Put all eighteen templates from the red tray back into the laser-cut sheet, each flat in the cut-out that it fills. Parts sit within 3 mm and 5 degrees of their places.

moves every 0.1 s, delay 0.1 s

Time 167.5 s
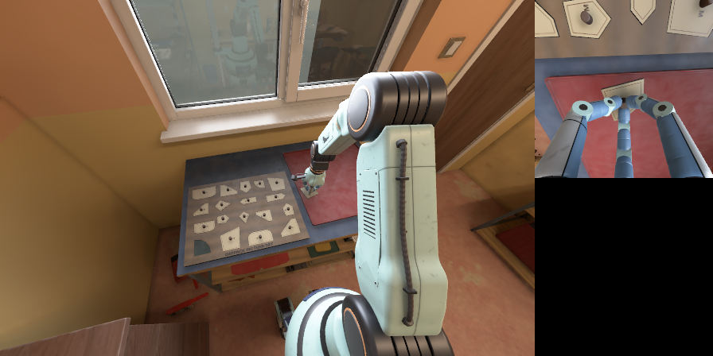C552 R548675364501600501534499594006t500488646i510506646m491505646e549541314 E487552

R444500471500503501500
R443500470500503501500
R444500471499503501500
R443500471499503501500
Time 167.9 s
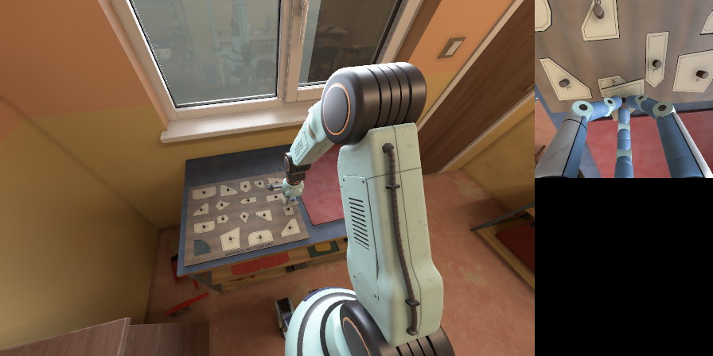C552 R523675351501600501538499592006t500488646i510506646m491505646e536537308 E487552

R444500470500503501500
R444500470500503501500
R443500470499503501500
R443500471499503501500
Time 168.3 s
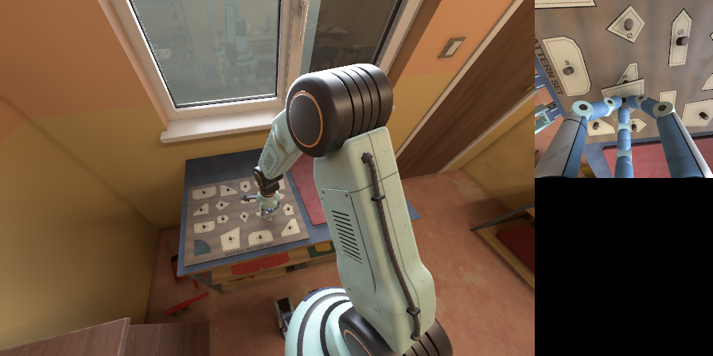C552 R498675339501600501542499591006t500488646i510506646m491505646e522536302 E487552

R443500471500503501500
R444500471500503501500
R443500470499504501500i486491490m514490490
R444500470499504501500
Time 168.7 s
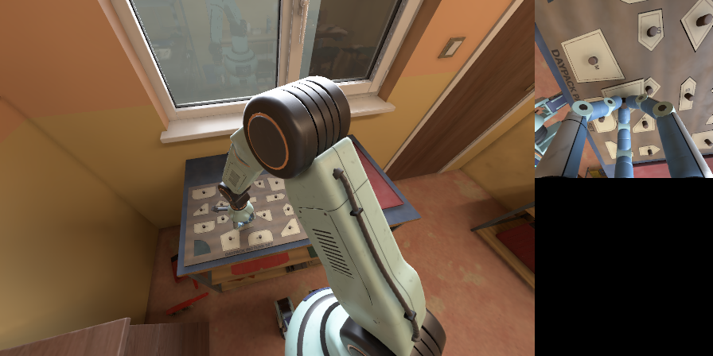C552 R473675326501600501546499589006t500488646i510506646m491505646e509537296 E487552

R444501470500503501500
R445503471500503501500
R450506474499503501500
R457508478499502501500
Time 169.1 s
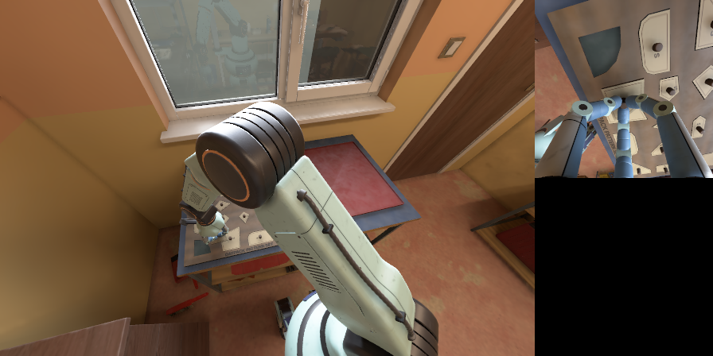C552 R449676313500600501551499586006t500488646i510505645m491505646e496542288 E487552

R467511483500502501500
R477512488
R487510493
R494507497
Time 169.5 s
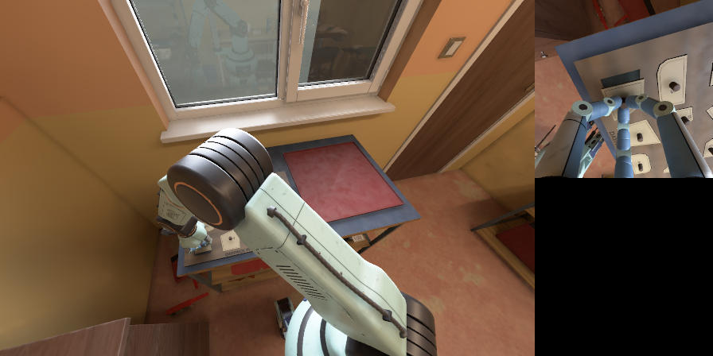C552 R436680307500600501553499585006t500488646i510505645m491505646e486548284 E487552

R498503500
hold
R500500500
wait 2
R500503500499501499500
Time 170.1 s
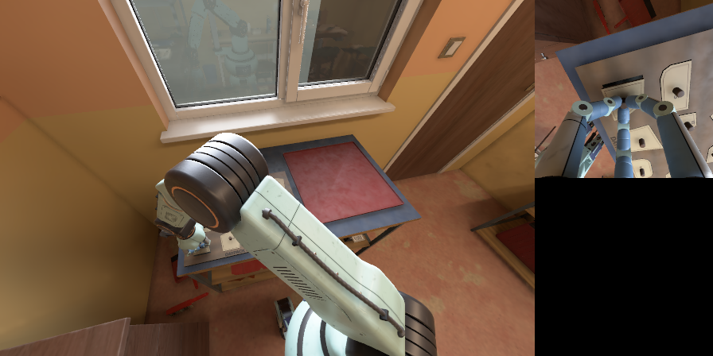C552 R434682306500600501553499585006t500488646i510505645m491505646e485550284 E487552

R499505500497502498500i486492492m515491491
R499506501
R499505501
R500505500
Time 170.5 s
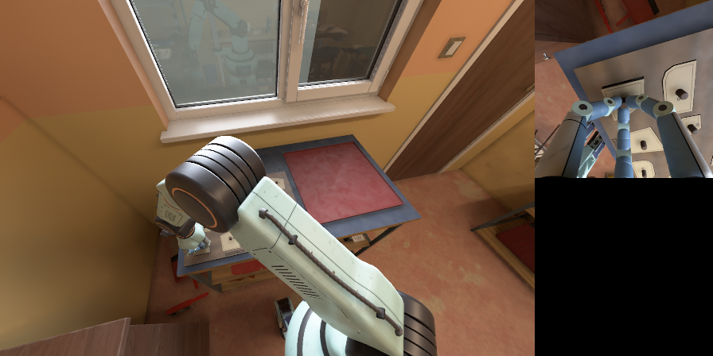C552 R434683306501600499554500584007t500488646i510506646m491505646e484552285 E487552

R500505500
R500504500
hold
hold
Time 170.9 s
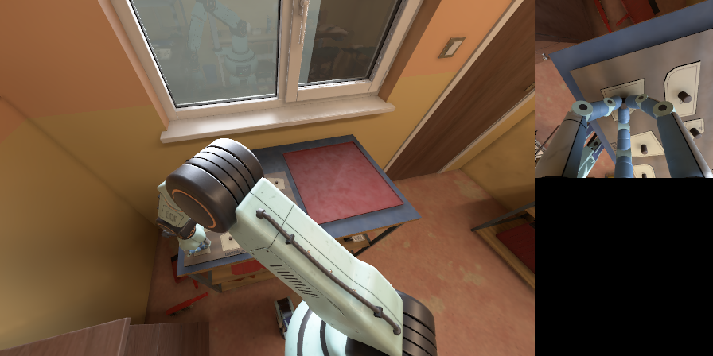C552 R434685306501600499554500584006t500488646i510506646m491505646e483554286 E487552

Rt500506497i493495496m508495496
R500502500t500499500i499500500m501500500
Rt500498500i502501500m498501500
R500500500t500496500i504502500m496502500
R500495500t500493500i507504500m491505500
R500489499t500492500i507504500m491505500
R502479499t500496500i504503500m494504500
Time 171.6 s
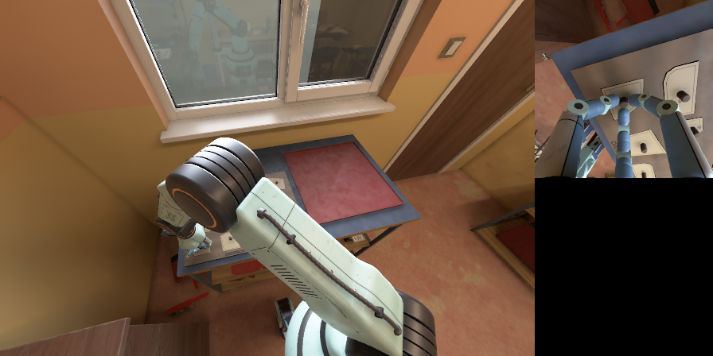C552 R434684306501600499554500584016t500483646i514508646m487507647e483553285 E487552

R503470498m498502500
R506461497
R510456495i500500501
R512459494
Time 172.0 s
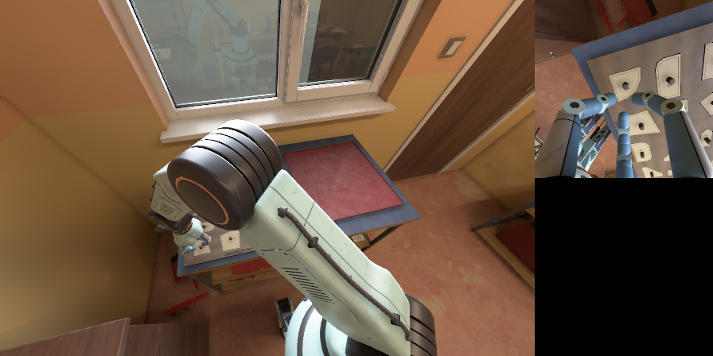C552 R436669305501600499554500584026t500479646i518511646m482511647e489544282 E487552

R512465494
R509476496
R505487498
R502496499
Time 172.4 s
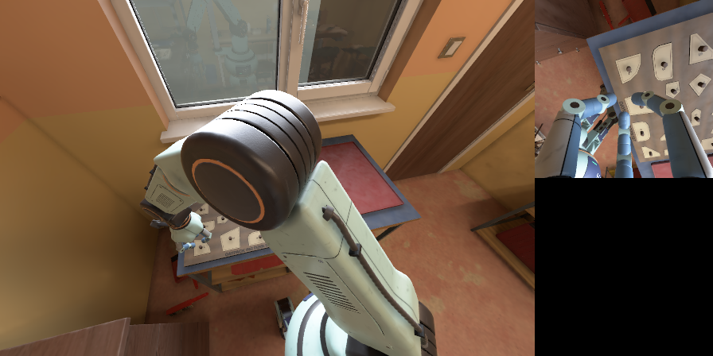C552 R440656303501600499554500584026t500479646i518511647m482511647e498533278 E487552

hold
R500500500
hold
R500500500
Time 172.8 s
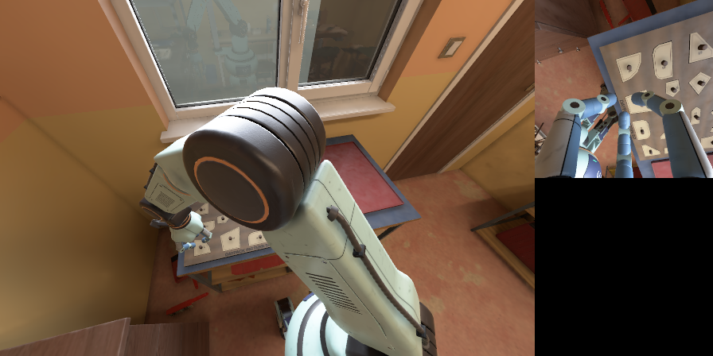C552 R441655302501600499554500584026t500479646i518511647m482511647e498533278 E487552

hold
hold
hold
hold
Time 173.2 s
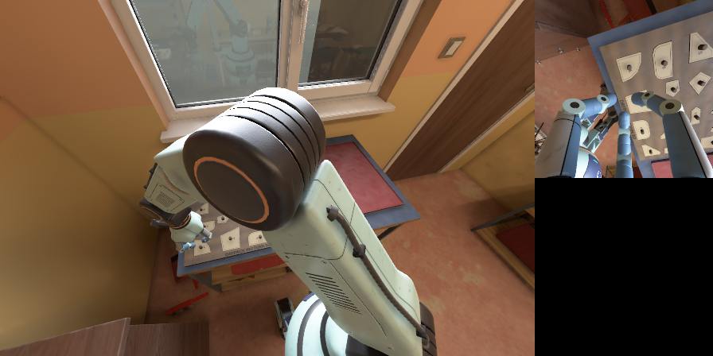C552 R441655302501600499554500584026t500479646i518511647m482511647e498533278 E487552

done
